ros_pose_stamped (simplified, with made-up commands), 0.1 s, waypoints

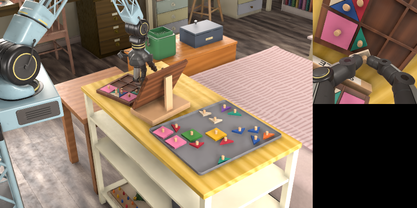R 612 270 70, 1 0 -100, 68 74 0, 6, tips 0 -16 176, 30 126 156, 0 13 179, -30 126 156. Base. Camera -34 -1352 983, 35 79 -51, 90 -43 -4
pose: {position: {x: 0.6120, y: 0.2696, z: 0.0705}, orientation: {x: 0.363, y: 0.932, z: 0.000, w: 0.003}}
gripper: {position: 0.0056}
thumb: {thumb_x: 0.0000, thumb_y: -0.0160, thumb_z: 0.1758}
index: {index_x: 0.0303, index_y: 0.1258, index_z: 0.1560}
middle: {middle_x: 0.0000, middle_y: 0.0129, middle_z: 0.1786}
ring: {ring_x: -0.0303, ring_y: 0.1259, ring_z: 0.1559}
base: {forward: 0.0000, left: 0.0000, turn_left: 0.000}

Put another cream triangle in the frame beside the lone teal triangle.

pose: {position: {x: 0.6127, y: 0.2693, z: 0.0581}, orientation: {x: 0.356, y: 0.934, z: 0.001, w: 0.005}}
gripper: {position: 0.0000}
thumb: {thumb_x: 0.0000, thumb_y: -0.0090, thumb_z: 0.1728}
index: {index_x: 0.0303, index_y: 0.1276, index_z: 0.1541}
middle: {middle_x: 0.0000, middle_y: 0.0016, middle_z: 0.1747}
ring: {ring_x: -0.0303, ring_y: 0.1283, ring_z: 0.1532}
base: {forward: 0.0004, left: 0.0000, turn_left: 0.000}
